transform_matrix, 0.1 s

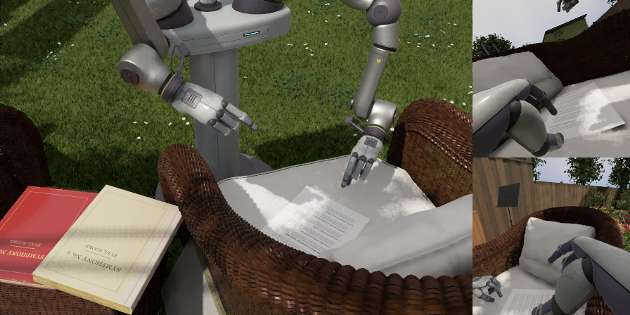R 527 -127 746, -1 66 -75, 95 24 19, 51, tips 17 1 137, 27 101 139, 5 36 99, -11 30 88. L 531 218 452, 24 -47 -85, -65 57 -50, 14, tips 16 -26 137, 25 -76 138, 6 -36 99, -11 -30 88. Camera 1296 -434 1307, -73 29 -62, 37 93 -1
right matrix: -0.307 0.952 -0.011 0.527 0.713 0.238 0.660 -0.127 0.631 0.195 -0.751 0.746; gripper: 0.051; thumb: 0.017 0.001 0.137; index: 0.027 0.101 0.139; middle: 0.005 0.036 0.099; ring: -0.011 0.030 0.088
left matrix: -0.723 -0.648 0.239 0.531 -0.670 0.573 -0.472 0.218 0.169 -0.501 -0.849 0.452; gripper: 0.014; thumb: 0.016 -0.026 0.137; index: 0.025 -0.076 0.138; middle: 0.006 -0.036 0.099; ring: -0.011 -0.030 0.088

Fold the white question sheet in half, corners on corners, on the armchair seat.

right matrix: -0.297 0.954 -0.036 0.545 0.698 0.243 0.674 -0.083 0.652 0.175 -0.738 0.726; thumb: 0.017 0.001 0.136; ring: -0.011 0.030 0.089
left middle: 0.005 -0.036 0.099
